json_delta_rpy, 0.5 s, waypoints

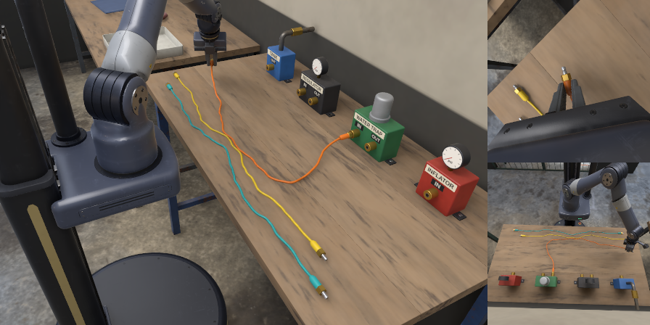R 474 454 68, 16 31 -94, 90 -44 1, 13. Base. Camera -48 -833 673, 36 70 -61, 90 -45 2

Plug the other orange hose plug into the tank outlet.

{"arm": {"position": {"x": 125.1, "y": -25.4, "z": 3.6}, "rotation": {"roll": 0.1, "pitch": 0.4, "yaw": -32.7}, "grip": 0.00}}
